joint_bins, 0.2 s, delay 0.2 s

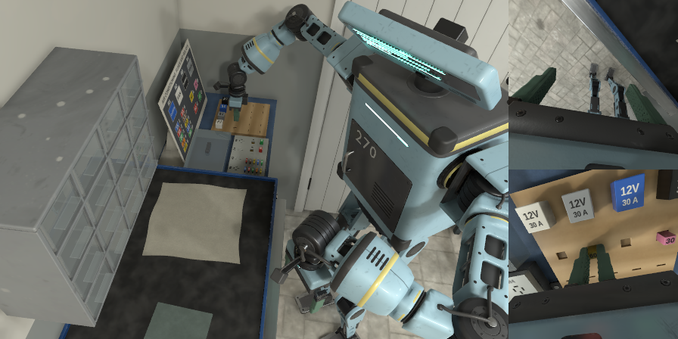R joints 58 94 -96 85 99 -46 17, 216 -664 18, -1 0 -100, -50 -87 0, 13. L joints 94 46 -84 111 90 -94 64, 415 208 251, 0 0 -100, 0 -100 0, 110. Torso joints 518. Base. Camera 727 544 1098, -31 -61 -73, -91 41 5

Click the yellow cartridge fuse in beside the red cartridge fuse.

131 137 135 139 123 119 133 0 128 128 128 128 128 128 128 255 128 128 128 128
